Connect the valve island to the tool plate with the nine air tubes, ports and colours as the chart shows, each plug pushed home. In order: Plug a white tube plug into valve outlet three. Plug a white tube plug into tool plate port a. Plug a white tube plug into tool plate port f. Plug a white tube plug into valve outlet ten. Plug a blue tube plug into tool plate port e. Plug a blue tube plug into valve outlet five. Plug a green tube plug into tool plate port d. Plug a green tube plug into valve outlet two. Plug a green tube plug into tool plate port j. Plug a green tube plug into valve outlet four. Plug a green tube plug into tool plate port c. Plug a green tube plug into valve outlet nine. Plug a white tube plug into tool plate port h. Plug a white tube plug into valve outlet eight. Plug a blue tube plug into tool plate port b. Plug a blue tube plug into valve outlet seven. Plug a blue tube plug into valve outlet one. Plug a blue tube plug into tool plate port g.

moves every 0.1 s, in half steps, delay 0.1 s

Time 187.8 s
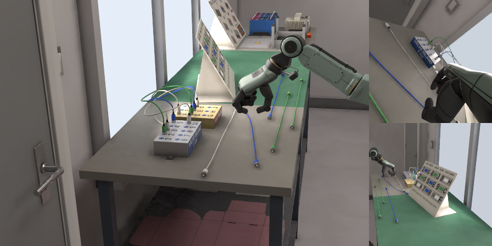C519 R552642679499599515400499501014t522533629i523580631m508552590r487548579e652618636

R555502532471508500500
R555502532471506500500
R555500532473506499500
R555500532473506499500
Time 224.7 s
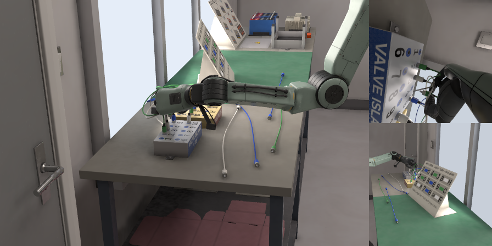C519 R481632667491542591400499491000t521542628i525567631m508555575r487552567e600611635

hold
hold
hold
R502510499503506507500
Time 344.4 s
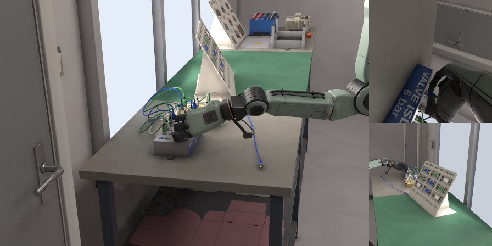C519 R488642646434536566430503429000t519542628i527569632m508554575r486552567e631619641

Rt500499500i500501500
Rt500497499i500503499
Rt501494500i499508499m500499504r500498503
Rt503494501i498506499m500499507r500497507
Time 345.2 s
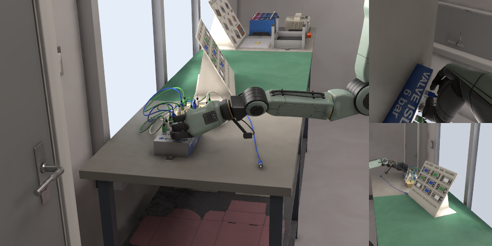C519 R488642646434536566430503429009t522536629i524576631m508553585r487549577e631619641

Rr500500502
R502496499m500500501
R510486493
R518476483
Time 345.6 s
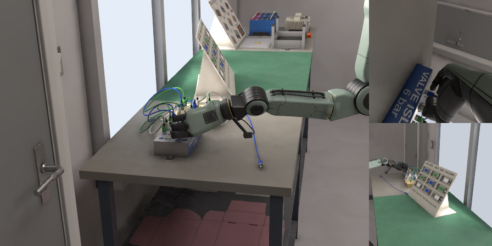C519 R489641645434536566430503429008t522537629i524576631m508553589r487549579e631619641

R526464475
R531458468497502499500
R534470473492504493500
R533486480486506484500t500497500i499502500
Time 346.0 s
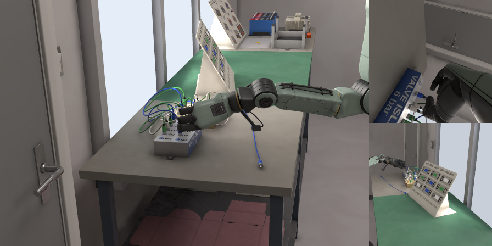C519 R495634639435537566429503429008t522537629i524576631m508553589r487549579e635619641

R533502487476508478500t500496500i499504500
R536512492467512471500t500496500
R542518491461514468500
R546522490457514465500
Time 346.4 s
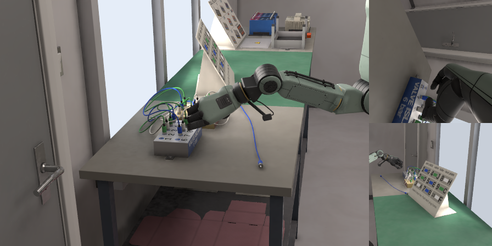C519 R504636637449561560425502434013t522534629i523579631m508553589r487549579e636619641

R547522491456514468500
R544518490457514469500
R544512490457514469500
R546504490454514468500
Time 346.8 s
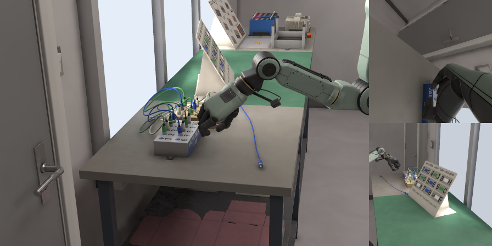C519 R515641633472587540419501441014t522533629i523580631m508553589r487549579e634619641

R548500489451514470500
R548500489451514470500
R550502488449514471500
R548500489449514471500
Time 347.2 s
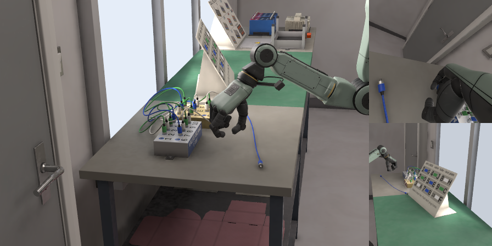C519 R527642629495600507414499450014t522533629i523580631m508553589r487549579e632619642

R548500489450514473500
R547502487449514475500
R544510486455512479500
R537520485464510484500
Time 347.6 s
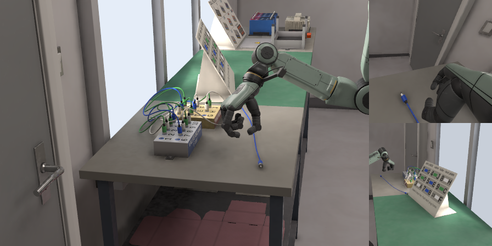C519 R539642625513594469409499459014t522533629i523580631m508553589r487549579e636619643

R525526484475506489500
R515528484489502494500
R505518491
R501506497
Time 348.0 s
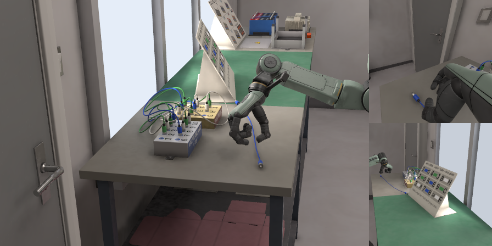C519 R544647621518587454407500463014t522533629i523580631m508553589r487549579e641619642

hold
hold
R507514481500502500500
R514528465
R515534462500502500500
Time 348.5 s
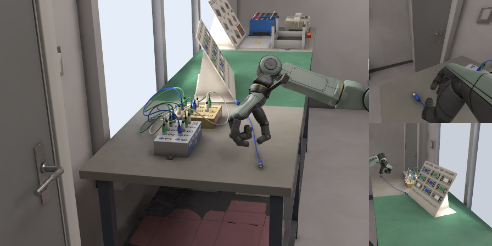C519 R545649619518587454407500463014t522533629i523580631m508553589r487549579e643619641

R513534465t500501500i500498500
R509532476501502502500t500503499i500497499
R505528487t500501500i500499500
R503520492
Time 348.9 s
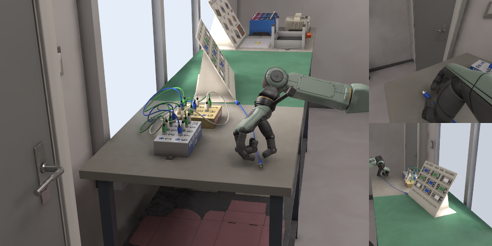C519 R547656612517587455407500464012t522534629i523578631m508553589r487549579e649619641

R502514495
R501508497
hold
Ri500498500
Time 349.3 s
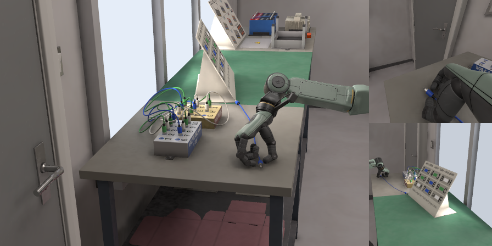C519 R548659611517588455407500464012t522535628i523578631m508553589r487549579e650619641

Rt500504500i501495500
hold
Ri501495500
R500502500t499502500i500495500
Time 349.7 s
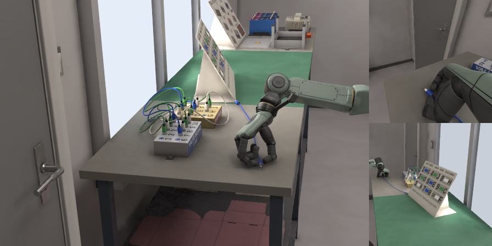C519 R548660611517588455407500465006t523538628i524574631m508553589r487549579e650619641

Rt499502500i500495500
Rt499498500i500499499
Rt500504498i501495497m500500499r500500499
Rt501511495i502489494m500500496r500500496
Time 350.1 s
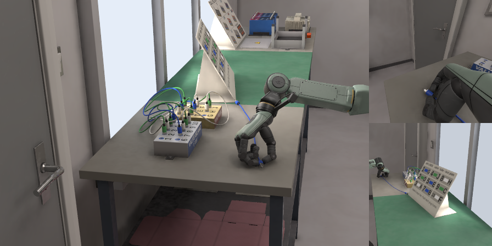C519 R548660611517588455406500465004t523538628i524571631m508553589r487549579e650619641

Rt502515493i503486492
R500498500t501509496i502491495m500500496r500500496
R500492500t501507498i501493497m500500496r500500497
R500484500t501505499i500494498m500500496r500500497
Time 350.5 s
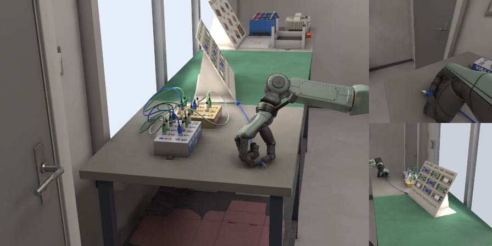C519 R548659611517588455406500465000t522541627i525568629m508553584r487549575e650619641

R500472500m500500496r500501497
R500466500m500500496r500501497
R500478500t502507498i502492497r500501497
R500494500m500500497r500501497
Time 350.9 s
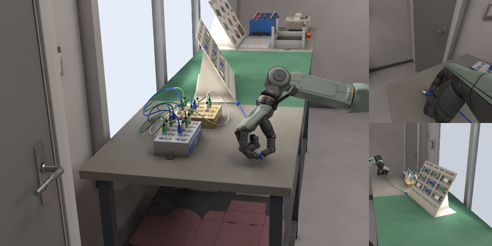C519 R548654611516588455406499465000t522541627i524568630m508553579r487550571e650619641

hold
Rm500501498r500501498
hold
hold
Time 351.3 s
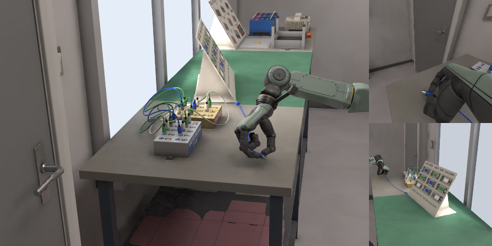C519 R548653611517588455406500465000t522541628i526567631m508553576r486551568e649619641

R485494505508502503500
R466488512519502507500
R445480519530502512500
R429478527540504519500
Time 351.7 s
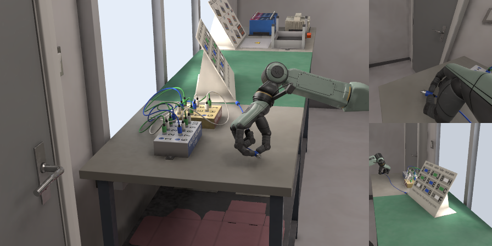C519 R543652613513592463406499465000t522541628i526567631m508554576r486551567e647619641

R417474530548506522500t502508497i501491495r500501500
R411470533552508522500t502510496i501489494
R411466531554508521500t502512495i501488493
R412466528555506523500t503513494i502487492
